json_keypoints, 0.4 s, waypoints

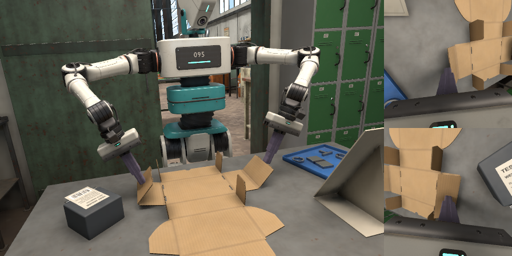R 473 -306 64, 1 37 -93, -2 -93 -37, 0. L 482 153 69, -1 -41 -91, -2 -91 41, 0. Base. Camera 1277 -293 460, -94 20 -28, 23 97 -6
{"right": {"points": [471.6, -350.3, 175.3, 472.8, -296.5, 67.5, 472.4, -315.1, 60.1]}, "left": {"points": [483.5, 201.8, 178.6, 481.9, 143.8, 73.0, 482.3, 162.1, 64.9]}, "base": [0.0, 0.0, 0.000]}

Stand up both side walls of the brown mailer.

{"right": {"points": [472.1, -352.2, 172.7, 473.1, -294.5, 67.0, 472.7, -313.2, 58.8]}, "left": {"points": [482.9, 178.5, 191.3, 481.3, 120.5, 85.8, 481.7, 138.8, 77.7]}}
